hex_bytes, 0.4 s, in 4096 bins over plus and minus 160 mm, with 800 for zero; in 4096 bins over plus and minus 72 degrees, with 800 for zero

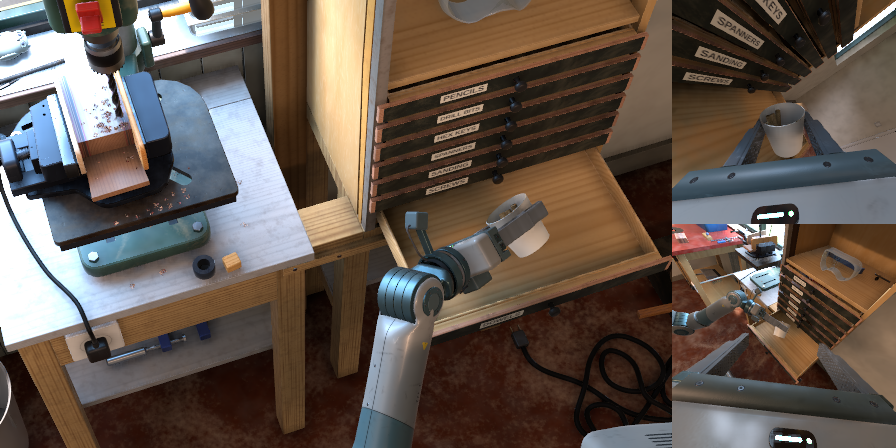R 515 1121 762, -68 64 36, 46 -1 89, 128. L 304 1392 879, 67 31 68, 55 -82 -17, 67. Camera 1519, 2 85 53, 100 -2 0

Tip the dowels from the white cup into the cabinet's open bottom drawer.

8008008008008008000008007FF80E7FF7FB7F37C5
